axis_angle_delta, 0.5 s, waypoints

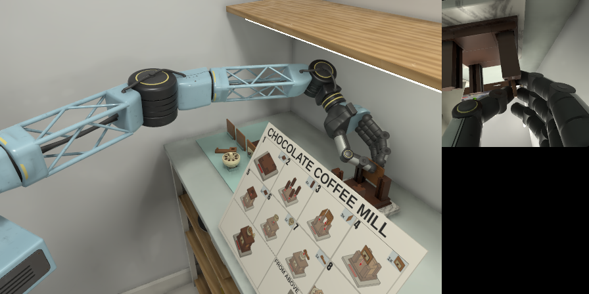R 783 -566 915, -45 -70 -56, 74 -64 21, 0, tips 0 -13 175, 30 6 178, 0 11 178, -30 3 176. Base. Camera -17 -640 1438, 71 47 -52, 51 -85 -8

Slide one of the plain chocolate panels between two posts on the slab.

position: 0.0 0.1 -2.3; rotation: 0.52 -0.38 0.76 0.1; gripper: 0.0; thumb: 0.0 0.9 -0.4; index: 0.0 -0.4 -0.2; middle: 0.0 -1.0 -0.4; ring: 0.0 0.0 0.0
base: 0.0 0.0 0.0
